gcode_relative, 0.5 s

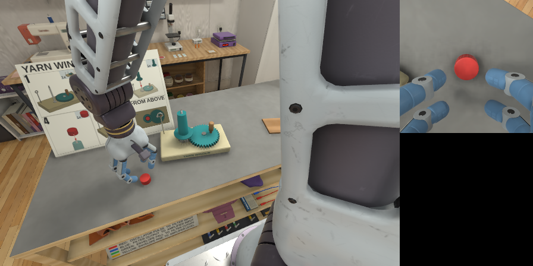R 632 238 52, 0 1 -100, -50 87 1, 39, tips 19 -27 146, 18 27 147, -18 27 146, -18 -27 146. Camera 318 162 451, 68 -24 -69, -34 -94 0

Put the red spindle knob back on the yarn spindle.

G91 G1 X-0.5 Y0.2 Z-30.0 A0.0 B0.0 C0.0 S29.3
M100 (thumb) 0.0 4.9 0.0
M100 (index) 0.0 -5.6 0.0
M100 (middle) 0.0 -4.2 0.1
M100 (ring) 0.0 6.6 0.0
